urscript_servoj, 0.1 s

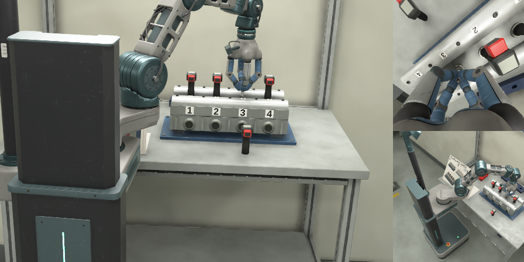R joints 35 5 29 79 -1 72 -51, 541 -375 163, 0 0 -100, 98 21 0, 3, tips 0 -11 156, 11 0 156, 0 11 157, -11 0 156. Torso joints 578. Base. Camera -1333 -371 660, 94 7 -33, 9 -100 4
servoj([0.6038, 0.0831, 0.5139, 1.3771, -0.0113, 1.2494, -0.8913])
rq_move(251)
set_thumb([0.000, -0.011, 0.156])
set_index([0.011, 0.000, 0.156])
set_middle([0.000, 0.011, 0.157])
set_ring([-0.011, 0.000, 0.156])
set_torso([0.578])
set_base([0.000, 0.000, 0.0000])

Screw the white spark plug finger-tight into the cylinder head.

servoj([0.5410, 0.1687, 0.5179, 1.3684, -0.0084, 1.2527, -0.4284])
rq_move(255)
set_thumb([0.000, 0.018, 0.135])
set_index([-0.029, 0.000, 0.122])
set_middle([0.000, -0.030, 0.120])
set_ring([0.029, 0.000, 0.122])
set_base([0.000, 0.000, 0.0003])
